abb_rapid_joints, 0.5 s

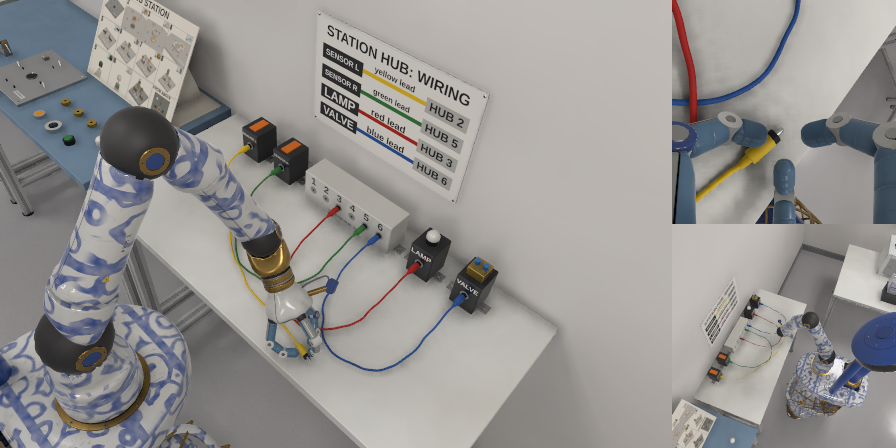R joints 4 25 -5 131 121 -41 21, 373 -196 25, -9 -58 -81, -92 -27 29, 30, tips 0 -23 132, 20 12 132, -20 12 133. Torso joints 537. Base. Camera -17 -563 970, 53 43 -73, 68 -73 6
MoveAbsJ [3.7,24.6,-5.4,131.3,121.4,-40.6,21.0], vmax, fine, tool0;
g_MoveTo 30.2;
Set_thumb [0.0,-23.0,132.2];
Set_index [20.1,11.7,132.2];
Set_middle [-19.9,11.7,132.5];
Set_torso [537.4];
Set_base [0.0,0.0,0.0];

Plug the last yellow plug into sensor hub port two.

MoveAbsJ [4.0,26.2,-6.2,131.1,119.8,-39.3,22.7], vmax, fine, tool0;
Set_thumb [0.0,-23.1,132.3];
Set_index [20.2,11.7,132.1];
Set_middle [-19.9,11.8,132.5];
